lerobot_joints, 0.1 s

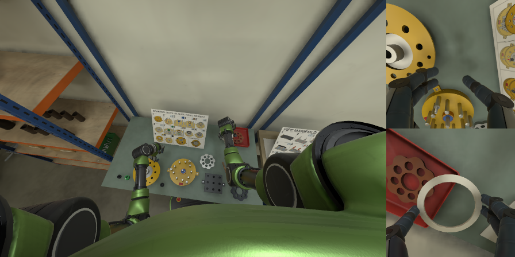R joints 10 7 74 -38 -65 -107, 515 -364 899, 0 0 -100, -32 95 0, 106, tips 0 -64 145, 12 59 146, -12 59 147. L joints 0 -11 98 31 -59 127, 434 172 922, -1 -1 -100, 73 -69 0, 42, tips 0 30 145, 12 -29 146, -12 -29 146. Torso joints 839. Base. Head -11 60. Camera 98 -13 1828, 49 -9 -87, -19 -98 0
{"right_j1.pos": 10.4, "right_j2.pos": 7.4, "right_j3.pos": 73.6, "right_j4.pos": -38.4, "right_j5.pos": -64.7, "right_j6.pos": -107.0, "right_grip.pos": 84, "right_thumb_x.pos": 0.0, "right_thumb_y.pos": -64.3, "right_thumb_z.pos": 145.3, "right_index_x.pos": 11.5, "right_index_y.pos": 58.9, "right_index_z.pos": 146.4, "right_middle_x.pos": -11.5, "right_middle_y.pos": 58.7, "right_middle_z.pos": 146.7, "left_j1.pos": 0.3, "left_j2.pos": -11.3, "left_j3.pos": 97.6, "left_j4.pos": 31.4, "left_j5.pos": -59.4, "left_j6.pos": 126.7, "left_grip.pos": 33, "left_thumb_x.pos": 0.0, "left_thumb_y.pos": 30.0, "left_thumb_z.pos": 145.0, "left_index_x.pos": 11.5, "left_index_y.pos": -29.3, "left_index_z.pos": 146.2, "left_middle_x.pos": -11.5, "left_middle_y.pos": -29.2, "left_middle_z.pos": 146.4, "t1.pos": 838.8, "forward.pos": 0.0, "left.pos": 0.0, "turn_left.pos": 0.0, "pan.pos": -10.7, "tilt.pos": 60.1}

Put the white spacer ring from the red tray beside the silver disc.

{"right_j1.pos": 10.4, "right_j2.pos": 7.4, "right_j3.pos": 73.6, "right_j4.pos": -38.5, "right_j5.pos": -64.7, "right_j6.pos": -106.9, "right_grip.pos": 72, "right_thumb_x.pos": 0.0, "right_thumb_y.pos": -51.6, "right_thumb_z.pos": 147.4, "right_index_x.pos": 11.5, "right_index_y.pos": 47.3, "right_index_z.pos": 147.4, "right_middle_x.pos": -11.5, "right_middle_y.pos": 49.3, "right_middle_z.pos": 147.7, "left_j1.pos": 11.9, "left_j2.pos": -9.0, "left_j3.pos": 95.3, "left_j4.pos": 31.9, "left_j5.pos": -59.8, "left_j6.pos": 124.9, "left_grip.pos": 33, "left_thumb_x.pos": 0.0, "left_thumb_y.pos": 30.2, "left_thumb_z.pos": 145.1, "left_index_x.pos": 11.5, "left_index_y.pos": -29.4, "left_index_z.pos": 146.1, "left_middle_x.pos": -11.5, "left_middle_y.pos": -29.2, "left_middle_z.pos": 146.4, "t1.pos": 838.8, "forward.pos": 0.0, "left.pos": 0.0, "turn_left.pos": 0.0, "pan.pos": -10.6, "tilt.pos": 60.1}
